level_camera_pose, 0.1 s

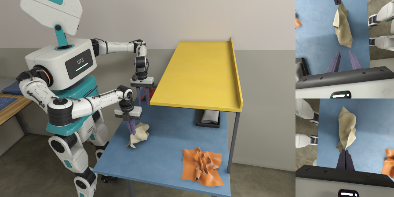R -142 728 863, 3 99 10, 96 0 -27, 2. L -83 689 1073, -2 99 -10, -96 1 26, 36. Base. Camera 841, -4 52 85, 100 9 0
R464682466503599510596500473002 L479672518498599490404501526036 B500500500

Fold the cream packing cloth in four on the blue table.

R464682466503599510596500473000
